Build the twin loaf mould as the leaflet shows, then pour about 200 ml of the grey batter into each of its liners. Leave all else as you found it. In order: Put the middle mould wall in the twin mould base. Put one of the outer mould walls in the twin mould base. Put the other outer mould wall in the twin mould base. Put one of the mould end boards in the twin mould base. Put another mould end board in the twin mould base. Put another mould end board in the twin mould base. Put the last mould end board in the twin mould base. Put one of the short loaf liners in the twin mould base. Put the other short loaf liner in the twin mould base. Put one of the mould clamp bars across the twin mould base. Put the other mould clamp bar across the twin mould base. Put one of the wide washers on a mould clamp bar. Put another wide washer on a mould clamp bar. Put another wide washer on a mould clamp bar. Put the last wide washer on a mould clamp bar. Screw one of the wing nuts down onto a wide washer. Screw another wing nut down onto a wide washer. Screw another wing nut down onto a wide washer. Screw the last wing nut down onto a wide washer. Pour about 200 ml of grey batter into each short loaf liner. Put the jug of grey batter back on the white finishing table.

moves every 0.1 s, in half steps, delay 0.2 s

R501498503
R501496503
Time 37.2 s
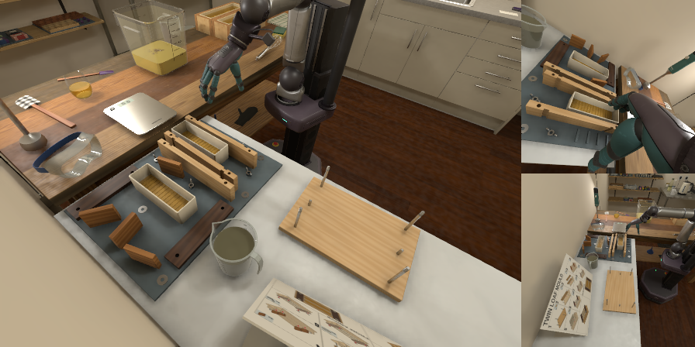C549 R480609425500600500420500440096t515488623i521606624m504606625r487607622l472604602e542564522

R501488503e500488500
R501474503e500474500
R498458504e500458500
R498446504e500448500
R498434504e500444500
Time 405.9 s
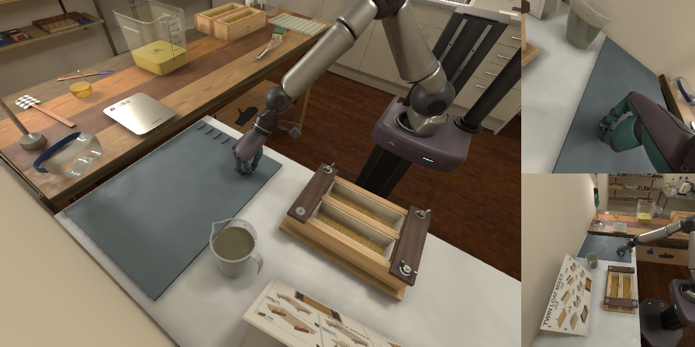C549 R500652384500600500425500434005t514533625i523550626m506557626r490540560l479540554e579543434

R502470501
Rr500501498l500501499
hold
hold
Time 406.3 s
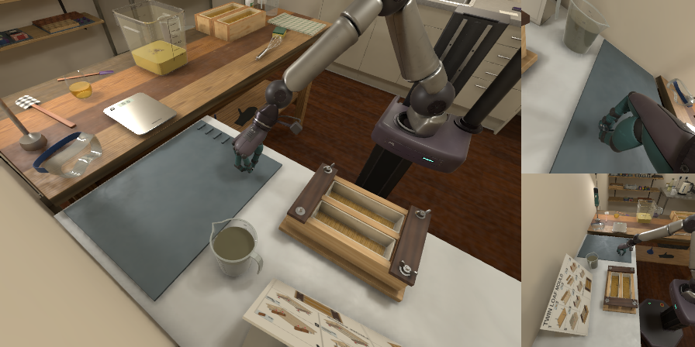C549 R500647384500600500425500434005t515533625i524550626m506557626r490541558l479540552e581541434

Rr499501499l500501499
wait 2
R502488501t501507499i500499500m500496499
R502480501t500499500i500501500m500499500r501500500
R502480501t500498500i500502501m500502500
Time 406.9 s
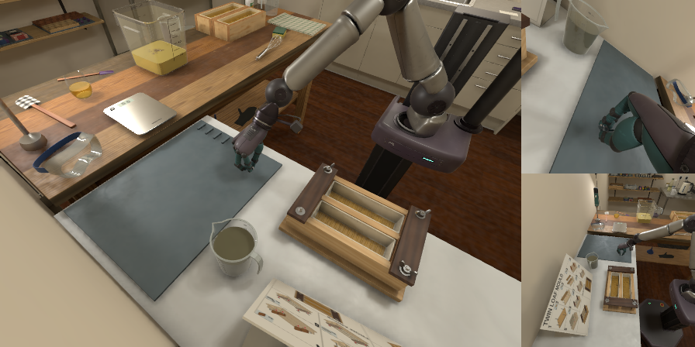C549 R500647384500600500425500434006t514533625i524550626m506557626r490542556l478542551e582540434

Rt500496500i500505501m500504500
Rt501492499i500515500m500511499r500499502l500499501
Ri500516499m500510499r500497503l500500503
Rt500497500i500516500m500507500r499499506l500499503
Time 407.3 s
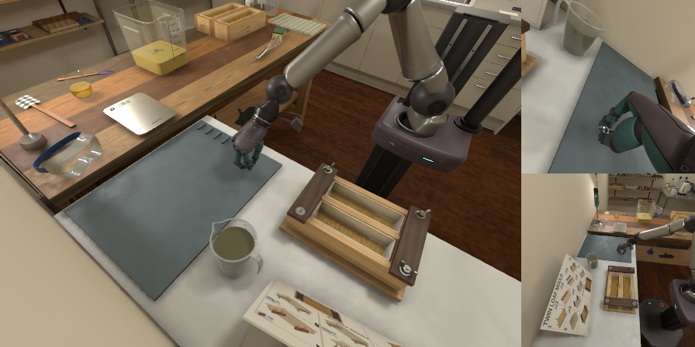C549 R500644384500600500425500434012t514529625i523552626m506560626r491542556l478542551e583539433

Rt500501500i500508500r499499504l501498506
Rr500499503l500499503
Rr500500502l500500503
Rr500500502l500500502
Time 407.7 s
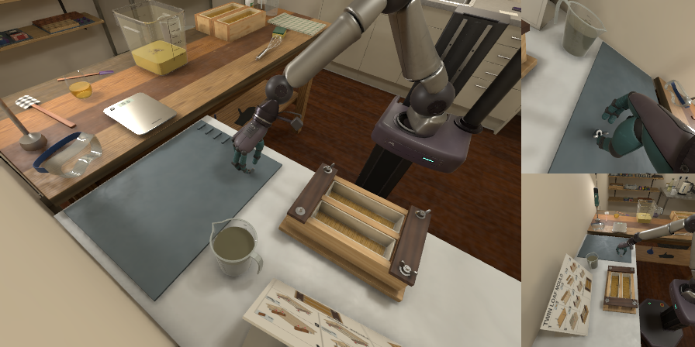C549 R500644384500600500425500434029t515524625i523569626m506569626r490540562l479540556e583539433

Rr500500502
R502498501500494500500r500500502
R500500500501482498500l501500501
R498502499500468500500r500501501
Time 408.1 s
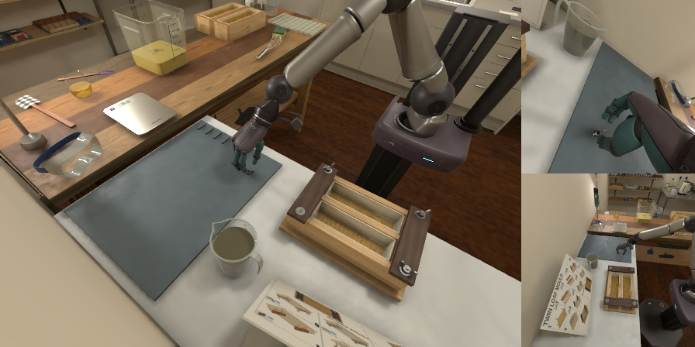C549 R500644384500600500426500433028t515525625i523569626m506569626r490539565l478540559e583539433

R498502499500458500500
R497504501498452499500
R497502501498450499500l500499500
R498510499498456499500
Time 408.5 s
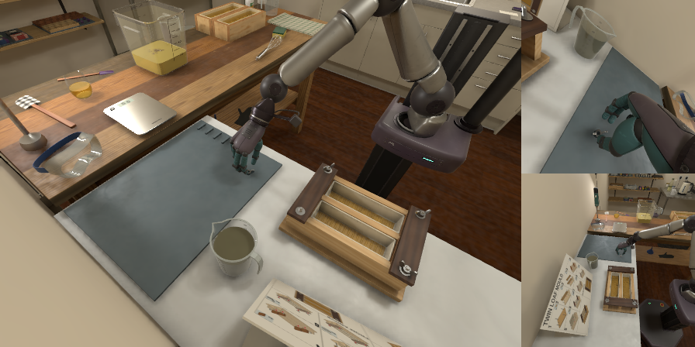C549 R500645383500600500440500420028t515525625i523569626m506569626r490540566l479540559e579544439

R500520500500468500500
R500530500500480500500
R502538501
R503534499
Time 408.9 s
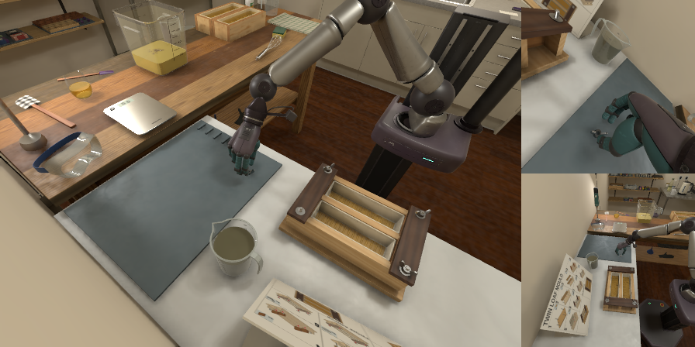C549 R499648383501600500457500410028t515525625i523569626m506569626r490540566l479539559e575550444

R503524499
hold
hold
hold
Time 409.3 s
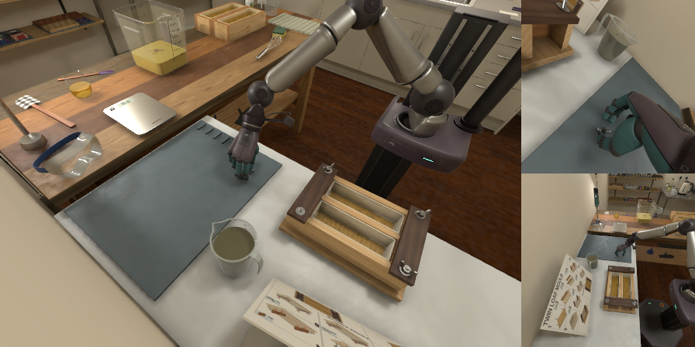C549 R499652383501600500459500409028t515525625i523569626m506569626r490540566l479539559e573553444

hold
Rt500504500i500495500m500496500
Rt500506500i500493500m500494500
Ri500493500m500494500
Rt500505500i500493500m500494500
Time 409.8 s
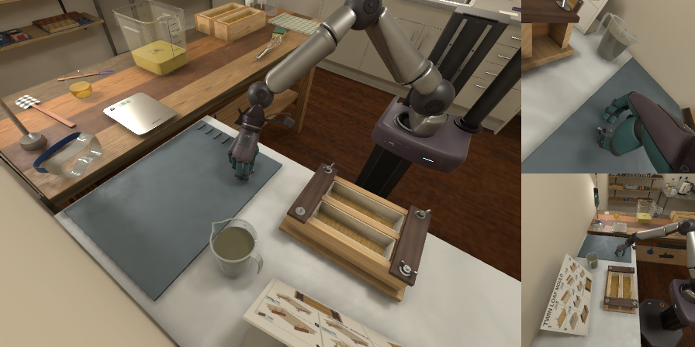C549 R499653383501600500459500409022t515528625i523565626m506565626r490540566l479539559e573553444

Rt500505500i500493500m500494500
Rt500505500i500492499m500494500
Rt500505500i500492499m500494500
Rt500504499i500497499m500498499
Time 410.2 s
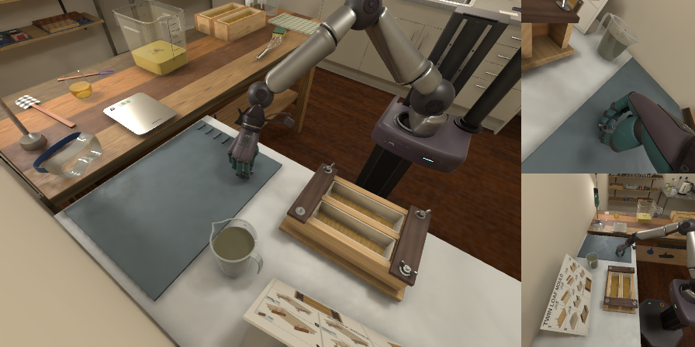C549 R499652383501600500459500409010t515533625i524557626m507558626r490540566l479539559e573553444

R504500502t501510496i499496498m499497497r500500499l500501499
Rt502516494i498495497m499495496r500500497l501500497
Rt502516494i498493497m499493496l501500497
R502496501t501514495m500493497r500500497l501500497
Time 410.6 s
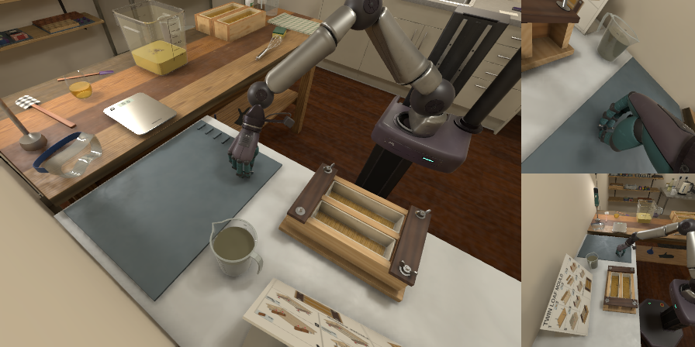C549 R499653383501600500459500409007t515534624i524556626m506558625r490540565l479539559e573553444

R502490501t501513496i499492497r500500497l500500498
R502482501l500500498
R502474501r500500497l500500498
R502470501
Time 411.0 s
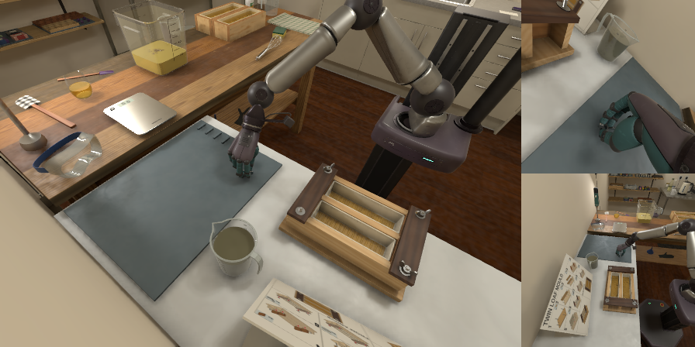C549 R499652383501600500459500409007t515535624i524556625m506558625r490540561l479539555e573553444

R502468501r500501497l500501498
R504474500
hold
Rr499501499l500501499
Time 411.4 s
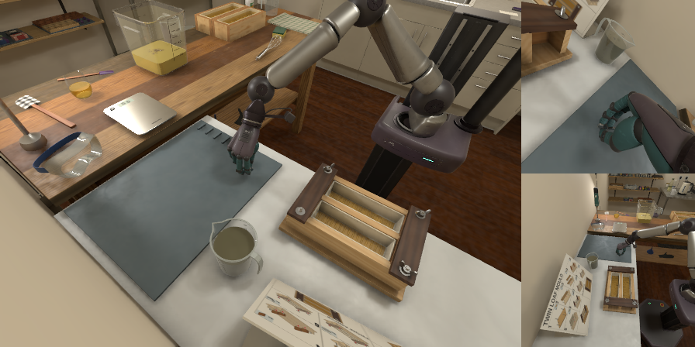C549 R499648383501600500459500409006t515535624i524555625m506558625r491541558l479540552e575551444

hold
R502496501
Rt501514495r500501499l500501499
R502496501
R503474499
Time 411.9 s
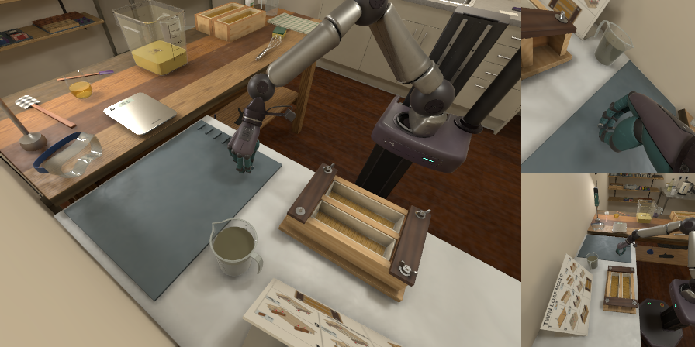C549 R499647383501600500459500409006t515535624i524555625m506558625r490542557l478541551e575550444

R503442497
R511406489
R520384478
R536380456
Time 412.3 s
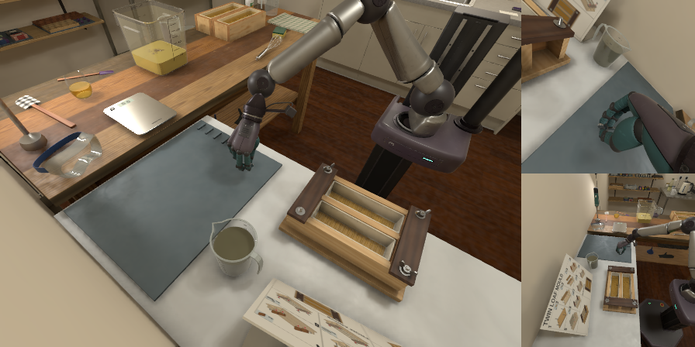C549 R499640383501600500459500409006t515535624i525556625m506558625r490542556l478542551e577547443

R549390434
R565416412
R577442398
R584466388
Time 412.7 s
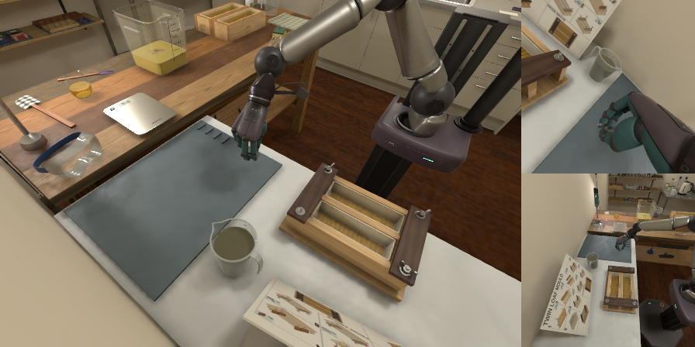C549 R505623374501600500459500409006t515535624i525556625m506558625r490542556l478542551e586537438

R588482383
R589492381
R589496381
R585502386
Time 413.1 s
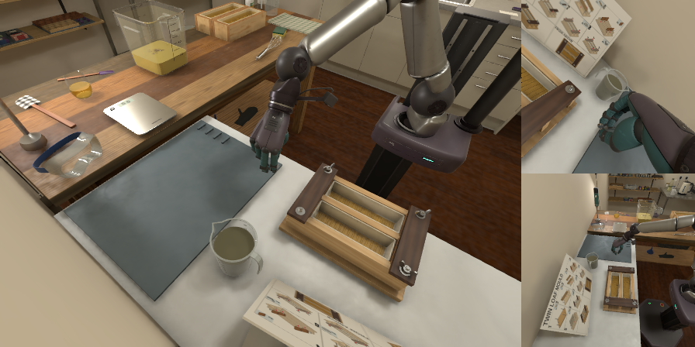C549 R518619356501600500459501409006t515535624i525556625m506558625r490542556l478542551e592532429

R578508396
R559522421
R539534449
R522534474
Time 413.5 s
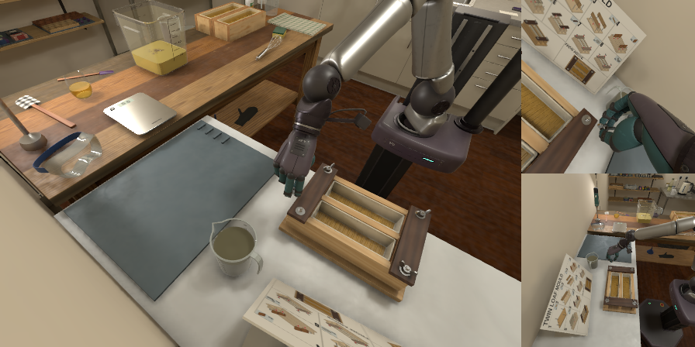C549 R530620339501600500459501409006t515535624i525556625m506558625r490542556l478542551e595529420

hold
hold
hold
hold
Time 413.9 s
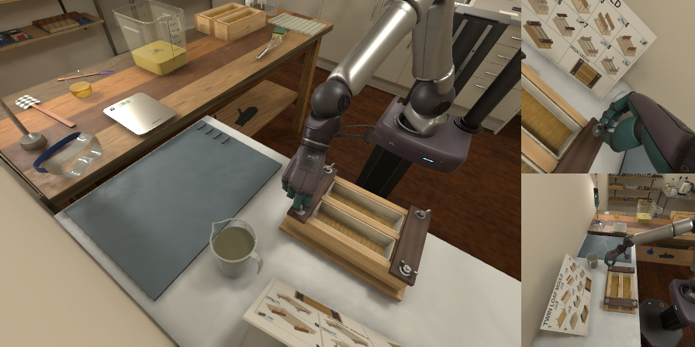C549 R533625336501600500459500409006t515535624i525556625m506558625r490542556l478542551e594530418

R501502503499500502500
R501506503
R501510503
R502510501
R500508500
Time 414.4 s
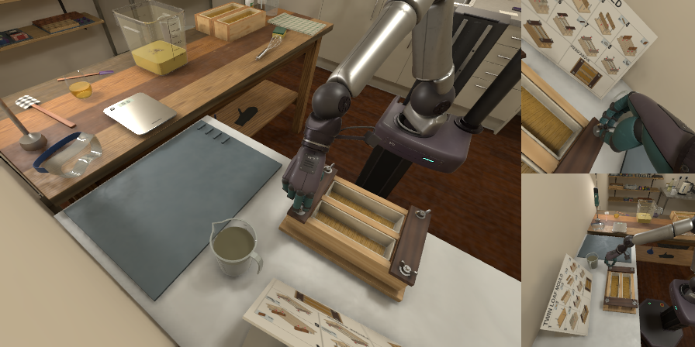C549 R533625336500600500459500409006t515535624i525556625m506558625r490542556l478542551e594530418

R502508501
R501506503
R501506503
hold
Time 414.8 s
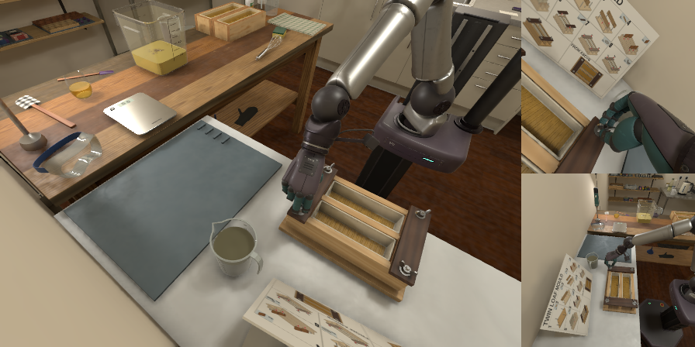C549 R533627336500600500459500409006t515535624i525556625m506558625r490542556l478542551e593531418

hold
R502500501
hold
Ri497492497r500501500
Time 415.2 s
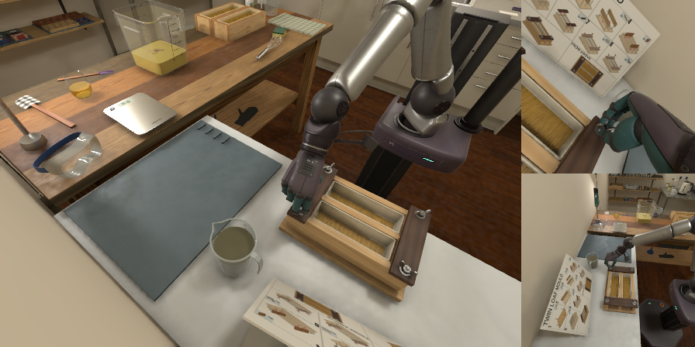C549 R533628336500600500459500409006t515535624i525556625m506558625r490542556l478542551e593531418

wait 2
R501502503
R501504503
R501506503
R502508501500504500500
R502506501500528500500
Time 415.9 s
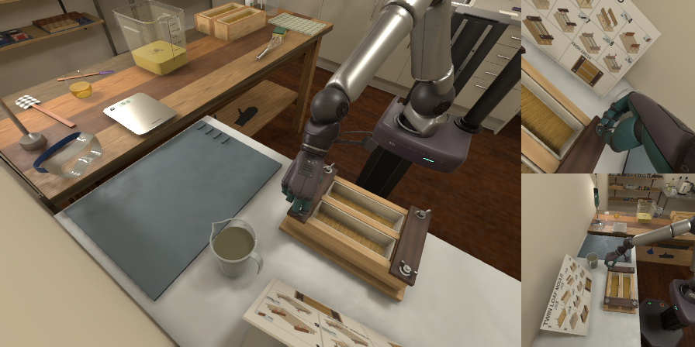C549 R533628336500600500459500409007t515535624i523556625m506558625r490543556l478542551e593531418

R502504501502556501500
R502502501502578501500e587466406
R501500503499590502500e597474393
R501500503499592502500e597484391
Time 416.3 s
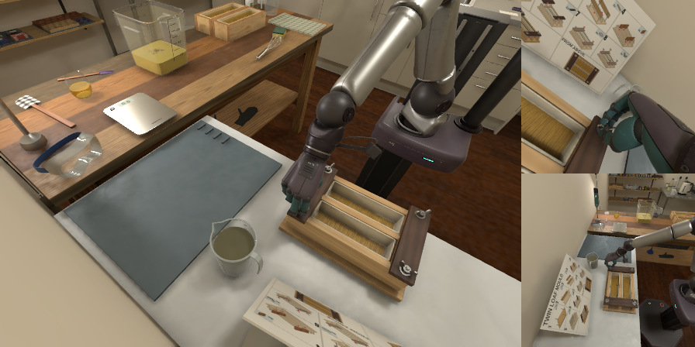C549 R533629336500600501440501420006t514535624i523555625m506557625r490543556l478542551e599528410

R501500503499590502500
R501498503499570502500e570502415
R501498503499544502500
hold
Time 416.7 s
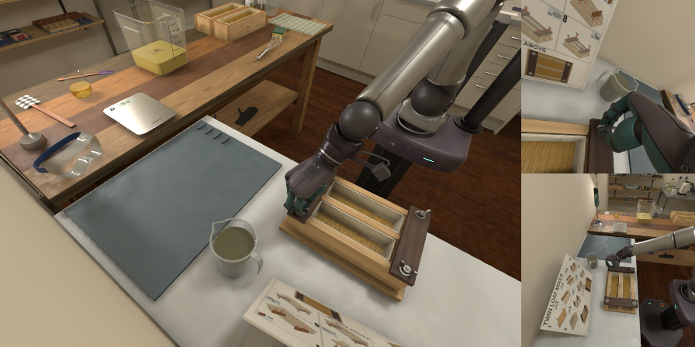C549 R533629335501600500410501456006t514535624i523555625m506558625r490543556l478542551e613526394

Rt504515496i499493498
hold
hold
R499496502t503512496i499494498m500493497
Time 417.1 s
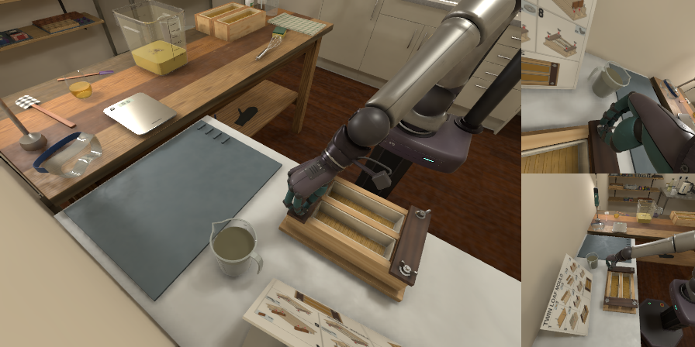C549 R533629336500600500407500464006t514535624i524555626m506558625r490543556l478542551e616526392

R497494501t501505499i499497499m500497499
R496494500t500499500i500501500m500501500
R494496500t500497500i500503500m500503500
R494496493t500496500i500505500m500505500
R495498485t501488499i500516500m500513500r500498503l500499503
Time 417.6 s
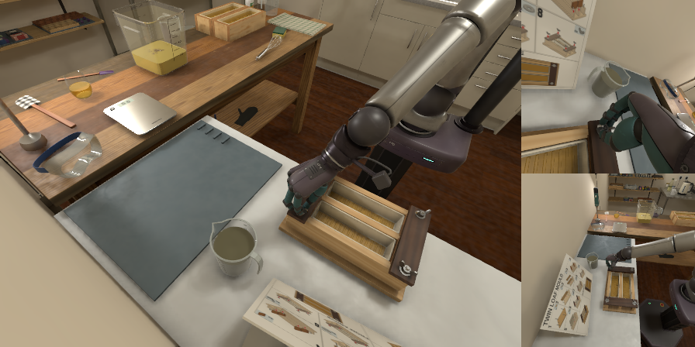C549 R532629335500600500407500464010t514533625i524556626m507559625r490543556l478542551e615527392

R493498475t501486499i500516500m500512500r500497504
R489498469i500511500r500498506l501498506
R480498466500492500500t500498500l500499503
R470500468500482500500l500500503
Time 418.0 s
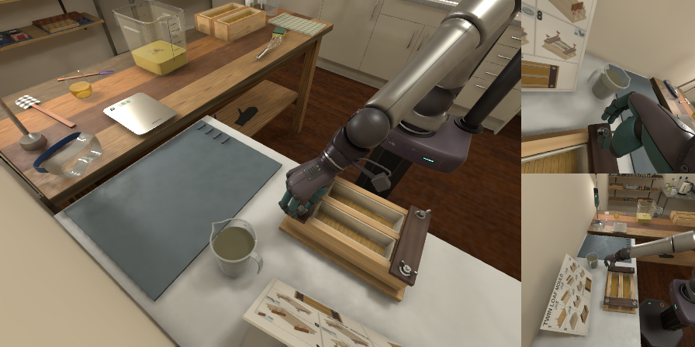C549 R531629333500600500407500464033t515522624i524569626m507570625r490541559l478541553e615527390

R463500480500476500500r500500502l500500502
R457500495499472502500t502505500r500500502
R460500512499472502500t502507500r500500502
R469498528497470501500t501508500r500500502l501500501
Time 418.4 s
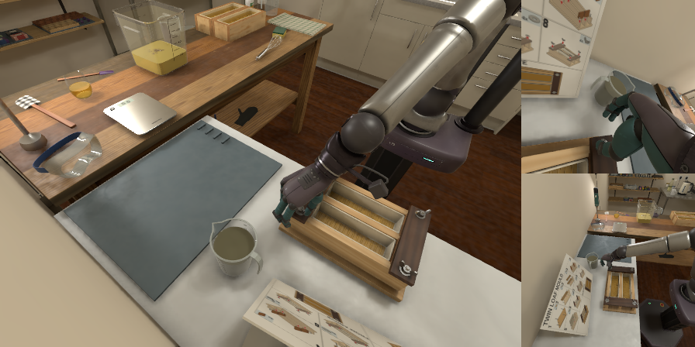C549 R527629328500600501410500456043t514515624i524573626m507573625r490540563l478540558e607530391

R484498539498470499500t499507500
R500498546498470499500t497505500
R519498543500470500500t495503499l500499501
R535498536499470502500t494499500
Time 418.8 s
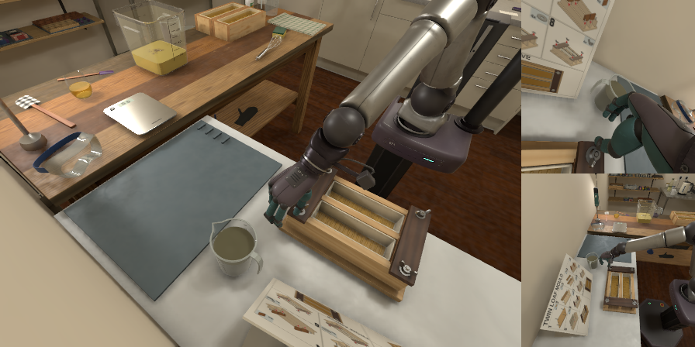C549 R523629331500600500418500443035t519523625i524573626m507573625r490540566l479540559e600530400

R546500519500470500500t495496500
R553502503500470500500t497493500
R551502482500470500500t499492500
R544500466500470500500t501492501
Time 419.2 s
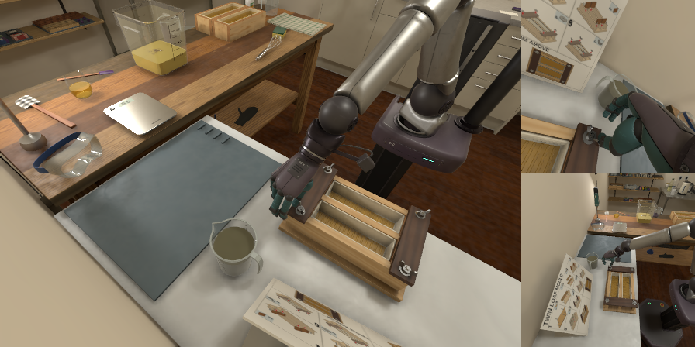C549 R527628336499600500428500431031t513527624i524573626m507573625r490540566l479539560e599529409

R529500456500470500500t502493501
R512500451500470500500t504496501
R492500456498470499500t505499500
R476498464498470499500t506502500
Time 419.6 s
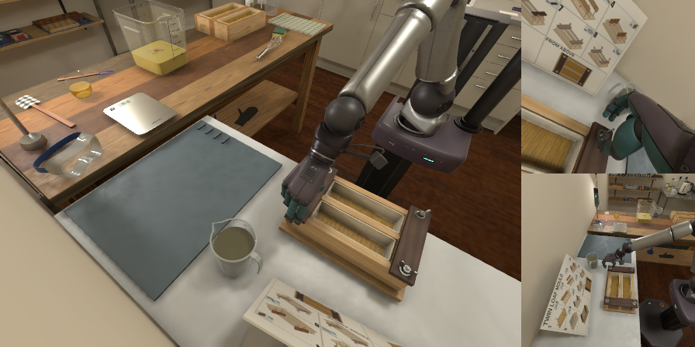C549 R533629331499600500440500420041t510517624i524573626m507573625r490540566l479539560e596530411

R465498479498470499500t505505500
R461498495500472500500t503507500
R462498512500472500500t501509500
R470498531499472502500t497509499
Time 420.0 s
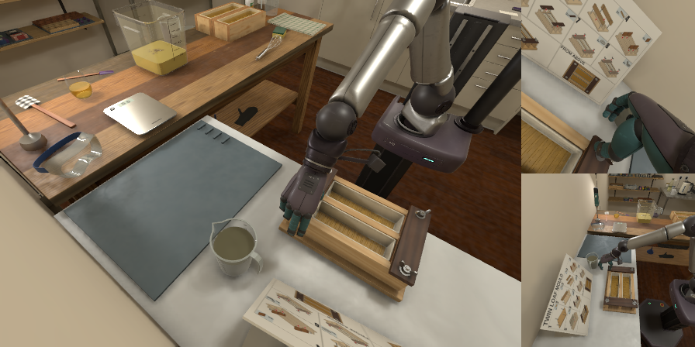C549 R530629325500600500455500411045t518513625i524573626m507573625r490540566l479539560e587536413

R482498542497470501500t496508499
R499500549499470502500t494505499
R517502548500470500500t492500500
R532502542500470500500t492496500
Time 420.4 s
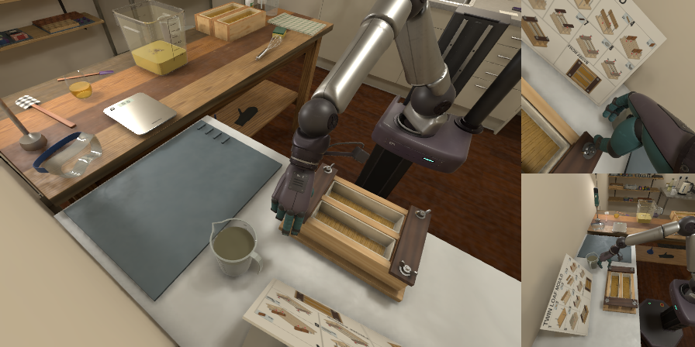C549 R527629328500600500469500405032t521526624i524573626m507573625r490540566l479539560e581540420

R546502526500470500500t494492501
R554502510501470498500t497491501
R552502489501470498500t500492501
R546502474501470498500t503494501
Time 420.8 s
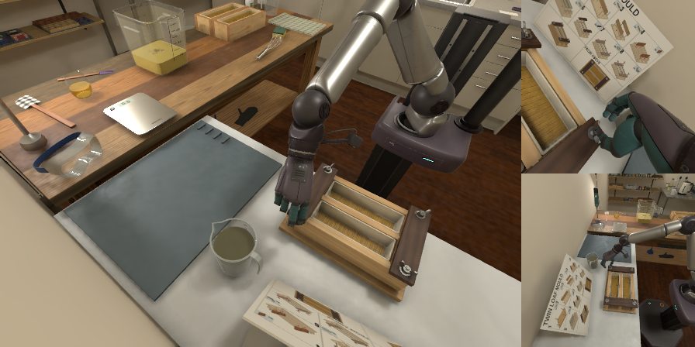C549 R530629333499600500482500402031t512527623i524573626m507573625r490540566l479539560e580541426

R531500461500470500500t505496501
R517500455500470500500t507499501
R499500456500470500500t507502500
R483500463500472500500t506506500
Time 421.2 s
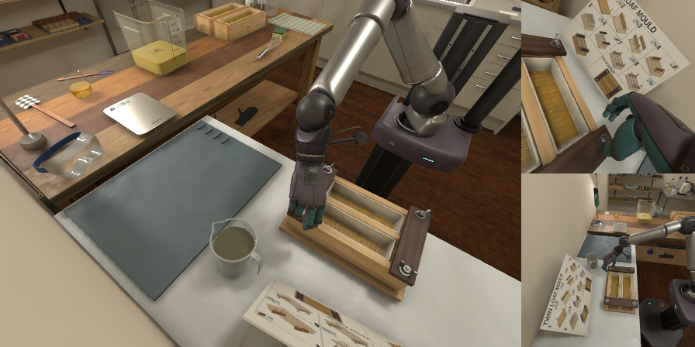C549 R537629330500600500501500400044t510514625i524573626m507573625r490540566l479539560e577544426

R470500479498472499500t503508499
R461498495498472499500t500510499
R462498514499470502500t496509499
R466498529499470502500t494507499
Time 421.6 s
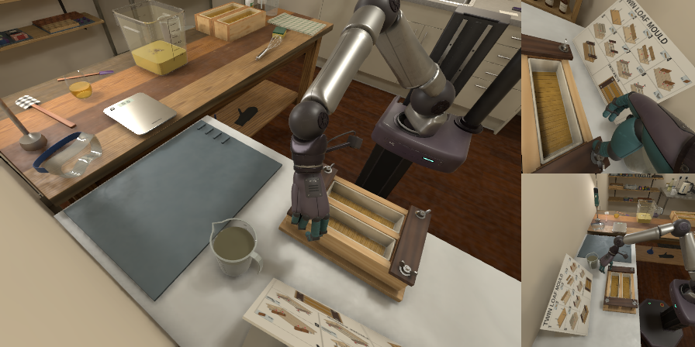C549 R536630325500600500514500401043t520515625i524573626m507573625r490540566l479539560e572550422

R480500544499470502500t492504500
R495502552500470500500t492499500e485524531
R515502552500470500500t493495501
R531502545500470500500t496492501
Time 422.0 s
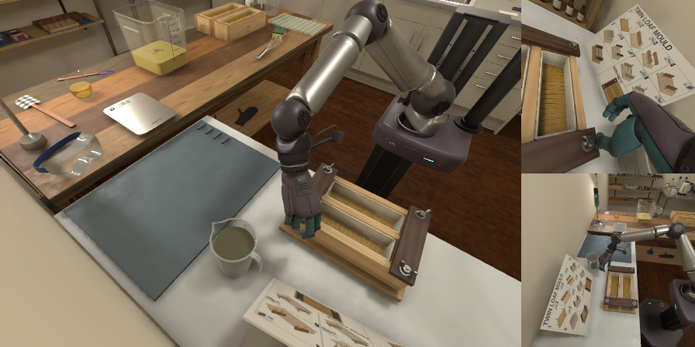C549 R531629327500600500530500405030t518528623i524573626m507573625r490540566l479539560e568555423

R544500529500470500500t499491501
R553500513500470500500t502492501
R551498493500472500500t504494501
R545498480500472500500t506497501
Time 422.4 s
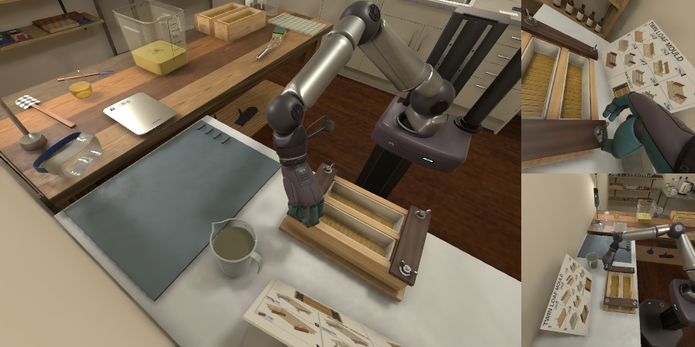C549 R534630334500600499545499411035t509523624i524573626m507573625r490540566l479539560e567557428

R532500466500472500500t507501501
R517500459500472500500t507504500
R496500457500480500500t505507500
R479500463t502509499
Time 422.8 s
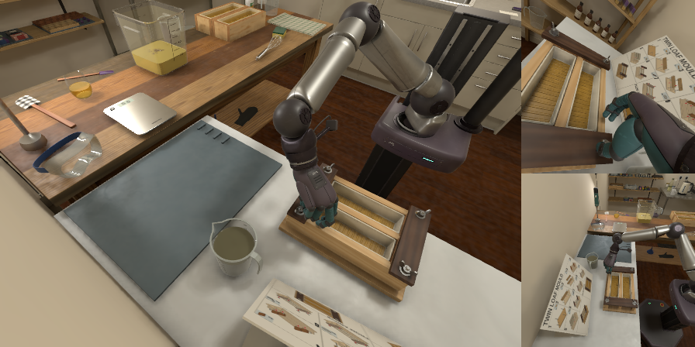C549 R540630332500600499558500419045t513513625i524573626m507573625r490540566l479539560e567558426

R464498476t498510499
R454500490t493509499
R455500509t492506499
R460500524t490503499
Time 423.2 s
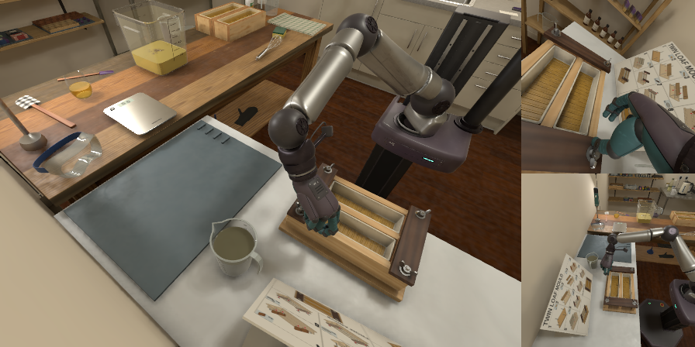C549 R538630327500600500565499424038t523520624i524573626m507573625r490540566l479539560e564563418

R473502539t490499500
R487500547t492495501
R508500549t495492501
R524500542t499492501
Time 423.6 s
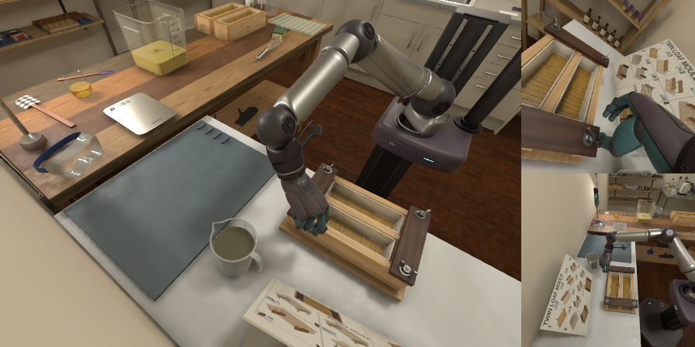C549 R533630329500600499565499424029t513529623i524573626m507573625r490540566l479539560e563564419

R537500526t502492501
R542500509t504494501
R533498499t506496501
Rt507499500
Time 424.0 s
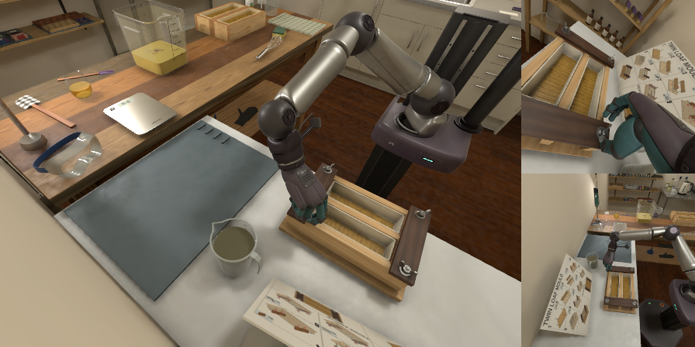C549 R536630335500600499565500424039t508519624i524573626m507573625r490540566l479539560e565560425

R512498498t507502500
Rt506504500
Rt505505500
Rt504506500
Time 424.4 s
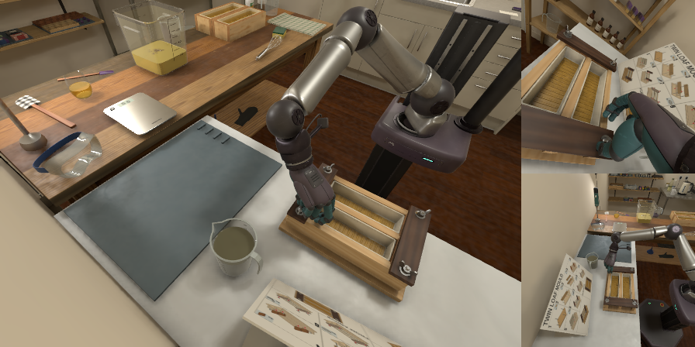C549 R539630335500600500565500424043t513515624i524573626m507573625r490540566l479539560e566560425

Rt503506500
Rt502507500
R502498501t500502500i500494500m499495500
R497500503t498500500
